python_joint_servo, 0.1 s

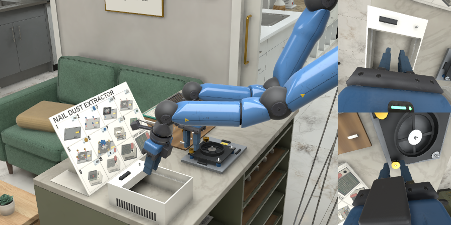R joints -1 16 83 0 -99 133, 537 -210 68, 0 0 -100, -74 68 0, 32. L joints -13 45 45 9 -74 152, 717 34 130, 23 -20 -95, -64 -77 1, 24. Torso joints 829. Base. Camera 803 1247 864, -11 -91 -40, -99 13 -2
right.servo_j([-0.011, 0.282, 1.456, 0.003, -1.734, 2.324])
right.gripper.move(0.032)
left.servo_j([-0.229, 0.785, 0.777, 0.150, -1.284, 2.655])
left.gripper.move(0.024)
torso.move(0.829)
base.move(0.000, 0.000, 0.000)

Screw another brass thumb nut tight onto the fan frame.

right.servo_j([0.049, 0.283, 1.480, 0.004, -1.761, 1.959])
right.gripper.move(0.039)
left.servo_j([-0.230, 0.786, 0.776, 0.149, -1.283, 2.656])
